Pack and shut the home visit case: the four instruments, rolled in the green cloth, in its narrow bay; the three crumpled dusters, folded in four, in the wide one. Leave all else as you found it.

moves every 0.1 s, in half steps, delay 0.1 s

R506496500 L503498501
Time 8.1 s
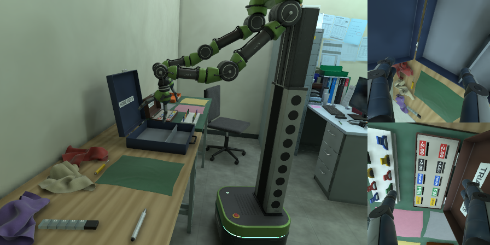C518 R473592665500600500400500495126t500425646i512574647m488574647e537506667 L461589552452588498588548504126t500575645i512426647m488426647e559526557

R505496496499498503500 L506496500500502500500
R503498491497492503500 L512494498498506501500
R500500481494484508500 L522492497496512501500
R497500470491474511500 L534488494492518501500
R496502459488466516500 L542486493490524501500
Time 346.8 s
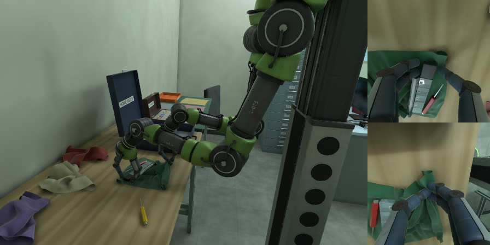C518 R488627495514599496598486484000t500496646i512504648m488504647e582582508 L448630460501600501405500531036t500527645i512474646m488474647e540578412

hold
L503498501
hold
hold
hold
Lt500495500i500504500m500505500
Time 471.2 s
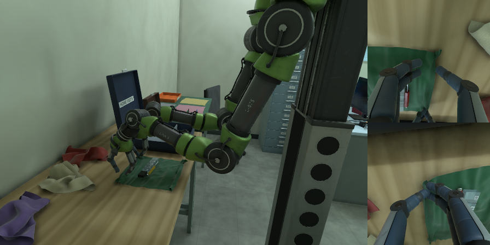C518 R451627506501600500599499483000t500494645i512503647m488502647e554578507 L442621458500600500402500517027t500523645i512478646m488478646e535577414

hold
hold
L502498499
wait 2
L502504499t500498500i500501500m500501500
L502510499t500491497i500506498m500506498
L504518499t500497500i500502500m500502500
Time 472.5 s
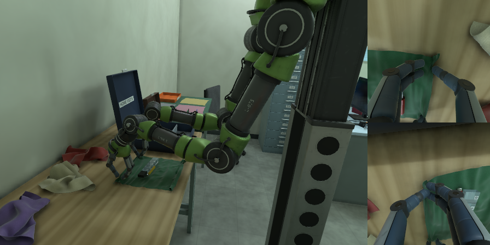C518 R451627506501600500599499483000t500494645i512503647m488502647e554578507 L441627457500600500402500517012t500514643i512485645m488484645e535577414

hold
hold
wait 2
L502500499
L502502499
L502504499
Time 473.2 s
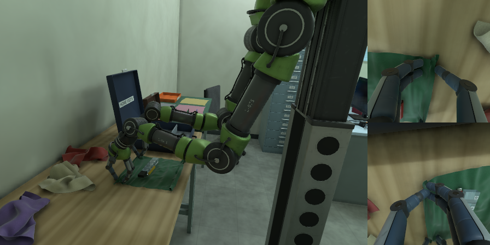C518 R451627506501600500599499483000t500494645i512503647m488502647e554578507 L441629457500600500402500517022t500520645i512481646m488481646e535577413

L502506499
hold
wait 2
L502502499t500496500i500504500m500504500
hold
Lt500495500m500504500
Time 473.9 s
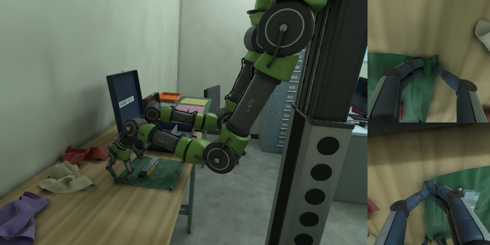C518 R451627506501600500599499483000t500494645i512503647m488502647e554578507 L441630457500600500402500517021t500520645i512481646m488481646e535577413

Lt500495500i500504500m500504500
L502504499i500504500m500504500
Lt500495500m500504500
Lt500495500i500504500m500504500
Li500504500m500504500
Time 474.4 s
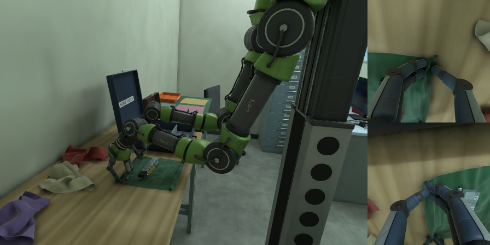C518 R451627506501600500599499483000t500494645i512503647m488502647e554578507 L441630457500600500402500517009t500514645i512488646m488487646e535577413

Lt500495500m500504500
L504502499t500495500i500504500m500504500
Lt500495500i500504500m500504500
L504504499t500494500i500504500m500505500
Lt500494500i500505500m500505500
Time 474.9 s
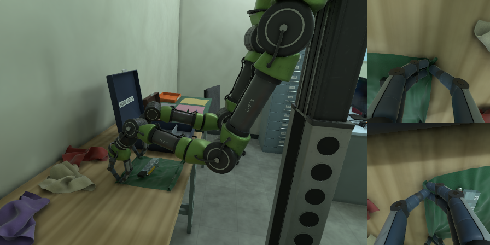C518 R451627506501600500599499483000t500494645i512503647m488502647e554578507 L441630457499600500402499517000t500509646i512492647m488491647e535577413

Lt500493499i500505500m500506500
Lt500493499i500506500m500507499
L506506498t500497499i500507499m500508499
Lt500484492i500512494m500512494
L504504499t500473484i500521489m500521489
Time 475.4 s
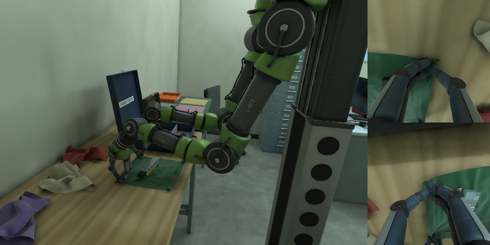C518 R451627506501600500599499483000t500494645i512503647m488502647e554578507 L441629457499600500402499517000t500508648i512494648m488494648e535577413

Lt500464476i500527484m500527484
Lm500525485
L503504497t500466477
hold
hold
hold
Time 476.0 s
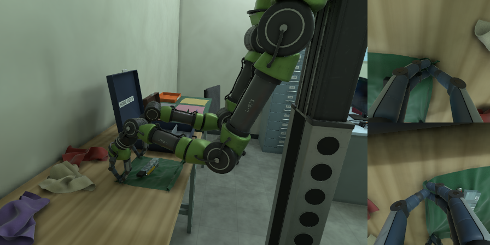C518 R451627506501600500599499483000t500494645i512503647m488502647e554578507 L441630457500600500402500517000t500506647i512494647m488497647e535577413

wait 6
L504504499
R502498499501500502500 L506500498500498500500
R504496499 L508496499
R505494496501500504500 L510492499501498502500
R509490495502500506500 L513484500499500504500
R511488496502500506500 L515480500500500506500
R515482495501500508500 L516474499501500508500
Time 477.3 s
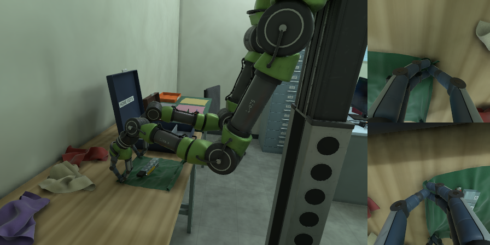C518 R452626506498600500598502483000t500494645i512503647m488502647e556578507 L442628457498600500401499517000t500506647i512494647m488497647e537577413

R520480496501500510500 L518474498503498510500
R523478495501500510500 L522474497503498510500
R526476496502500512500 L525474498502500512500
R528474495502500512500 L525472498502500512500
R528474495502500512500 L527474498502500512500
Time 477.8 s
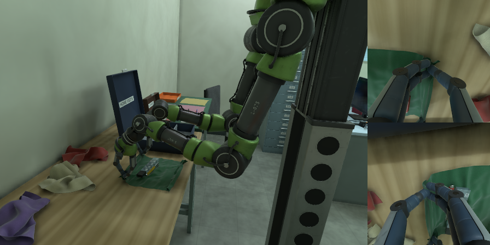C518 R455622505492600501598509483000t500494645i512503647m488502647e562580507 L446623457492600501402492516000t500506647i512494647m488497647e542579411

R532478494504500511500 L528476495502500512500
R532482494504500511500 L530482495502500512500
R534486495502500512500 L532486494502500512500
R536488495502500512500 L532490494502500512500
R536490495502500512500 L534492494502500512500
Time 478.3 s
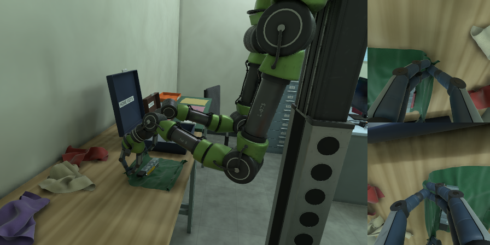C518 R461618504483599503597517483000t500494645i512503647m488502647e571582507 L451619456483599502403483516000t500506647i512494647m488497647e550581407

R538494494502500512500 L534494494502500512500
R538498494501500510500 L534496494501500510500
R538500494501500510500 L534500494501500510500
R536504495503500510500 L532502494503500510500
R536508495502500508500 L534508494502500508500
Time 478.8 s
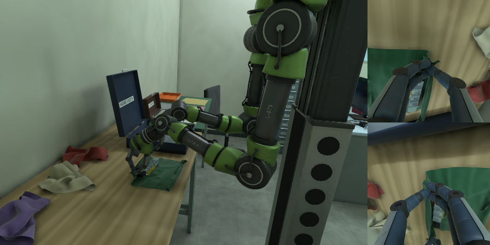C518 R468617503476597504595525483000t500494645i512503647m488502647e582582508 L458619455476597503404475516000t500506647i512494647m488497647e558582402

R536510495502500508500 L532510494502500508500
R534512495500498506500 L532512494500500506500
R534516495500498506500 L530514495500500506500
R532518494 L528514495
R528518495501500504500 L526516496501500504500
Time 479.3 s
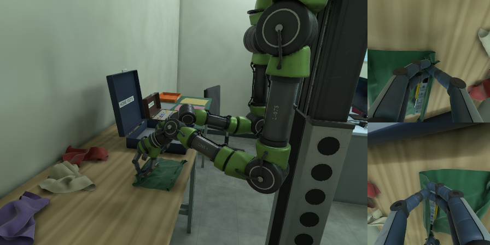C518 R475620502471596505594529484000t500494645i512503647m488502647e592581509 L464621454471596504406471515000t500506647i512494647m488497647e565582397

R524518497 L522516495
R518514496 L518514496
R512512498 L512510498
L506506500
R504502499
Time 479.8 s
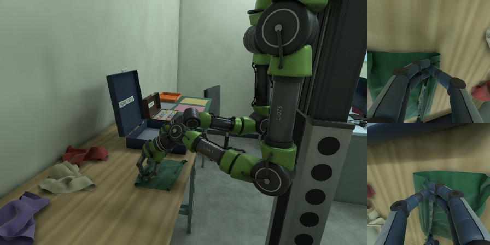C518 R479623501470595505594531484000t500494645i512503647m488502647e597581511 L467624453470595505406469515000t500506647i512494647m488497647e568582395

hold
hold
hold
Rt500530480i500475485m500475485 Lt500467478i500526485m500523486
Rt500522487i500483490m500483490 Lt500476485i500518490m500515491
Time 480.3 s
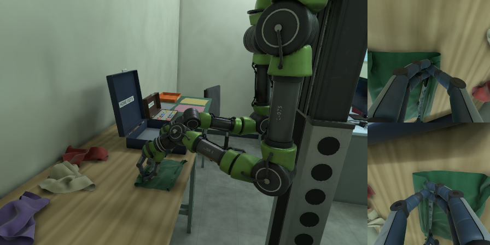C518 R479623501470595505594531484000t500494645i512503647m488502647e597581511 L467624453470595505406469515000t500506647i512494647m488497647e568582394

Rt500504496i500499497m500500497 Lt500495494i500503496m500500497
Rt500491500i500511499m500512499 Lt500509499i500491499m500489500
Rt500489501i500512500m500513500 Lt500511499i500490499m500487500
Rt500487501i500512500m500514500 Lt500512501i500489501m500486501
Rt500494501i500506501m500507501 Lt500506501i500494501m500493501
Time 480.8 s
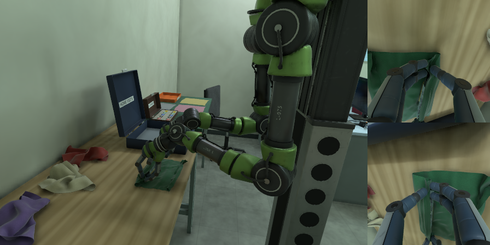C518 R479623501470595505594531484008t500486645i512512646m488512646e597581511 L467624453470595505406469515008t500514645i512487646m488488646e568582394

Ri500502500 Li500498501m500498501
Rt500501500 Lt500499500i500501500m500501500
Ri500499500m500499500 Li500501500
hold
hold
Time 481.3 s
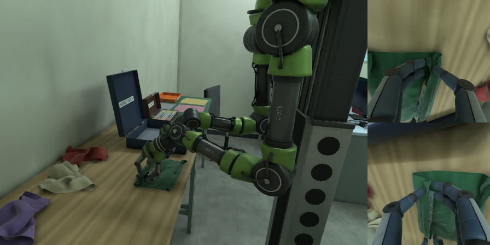C518 R479623501470595505594531484016t500483645i512516647m488516647e597581511 L467624453470595505406469515015t500517645i512484647m488484647e568582394

hold
R502496499t500497500i500503500m500503500 L502496499t500503500i500497500m500497500
R503494501 L504494499
R503488501499500498500 L504488499499500498500t500503500
R504484501 L503482497
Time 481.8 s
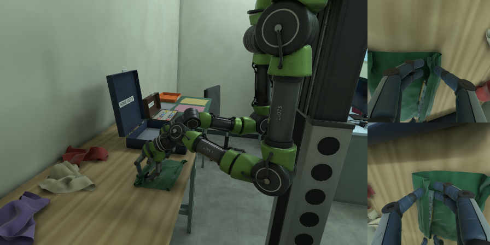C518 R479623501470595505594531484020t500481645i512518647m488518647e597581511 L467624453470595505406469515019t500519645i512482647m488482646e568582394

R504478501499500496500 L503476497499500496500
R504474501499500496500 L505474496499500496500
R509474501498500494500 L510474497498500494500
R515476500500500494500 L518476496500500494500
R529484497499500490500 L530482495499500490500
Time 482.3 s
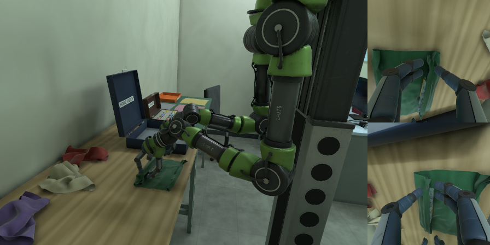C518 R480619502473596504595528484022t500480645i512519647m488519647e596581510 L468619453473596504405472516021t500520645i512481647m488481647e568582395

R540490494498500486500 L544488492498500486500
R553496489496500482500 L558496490496500482500
R561500487496500480500 L568500489496500480500
R565504486498500480500 L574504489497500478500
R567506485497500478500 L577504490497500478500
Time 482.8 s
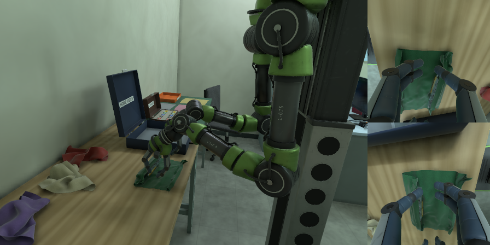C518 R489617500483598503597517484022t500480646i512519647m488519647e598580511 L478618451483598502403482516021t500520645i512481647m488481647e570582393

R563506486498500480500 L573504492498500480500
R556506486496500482500 L565504492496500482500
R543504491498500486500 L548502493498500486500
R529502493499500490500 L534502495497500490500
R518500496 L520500498500500494500
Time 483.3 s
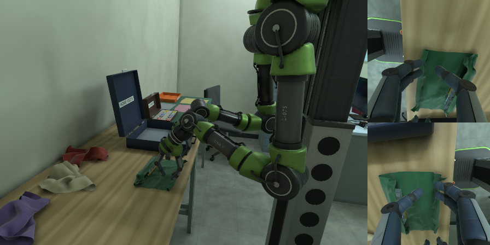C518 R500619498495600501598505483022t500480645i512519647m488519647e603579513 L491619449495600501401495516021t500520645i512481647m488481647e573581389

R510500497499500496500 L510500499
R504500499
hold
hold
hold
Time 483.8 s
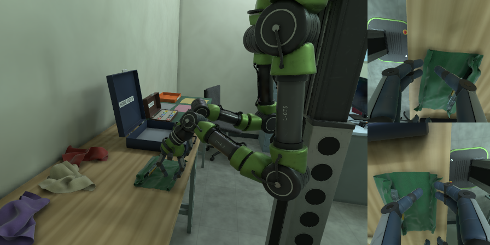C518 R501619497497600500599503483022t500480646i512519647m488519647e603579513 L493619449497600501401497516021t500520645i512481647m488481647e574581388

hold
R504504499t500497500i500503500m500503500 L502504499t500501500i500499500m500499500
R504510499 L502510499
R508520498499500498500m500502500 L501518497499500498500
R510526497 L503524497
R512530498 L503528497499500496500
R512532498499500498500 L505530496
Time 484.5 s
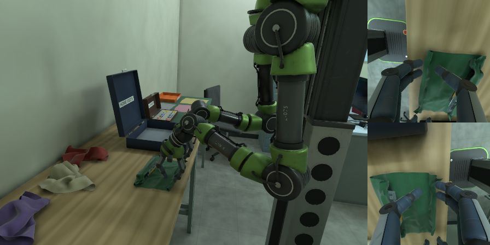C518 R502621497498600500599502483027t500477646i512521647m488521647e604579513 L493621449498600500401498516023t500521646i512480647m488480647e574581388

R510532497499500498500 L504530499499500496500
R510530497499500496500 L504530499
R508526498 L504526499
R508520498 L503520497
R506514498 L503512497
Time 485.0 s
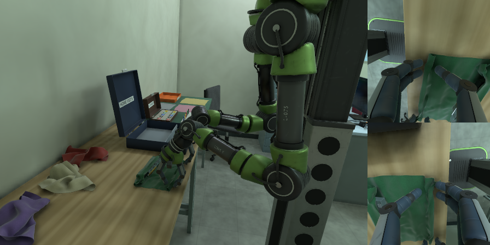C518 R504628497500600500599500483027t500477646i512522647m488521647e605579514 L493627449500600500401500516023t500521646i512480647m488480647e574581388

L502506499500500500500
hold
hold
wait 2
L502500499
R502500499 L502502499
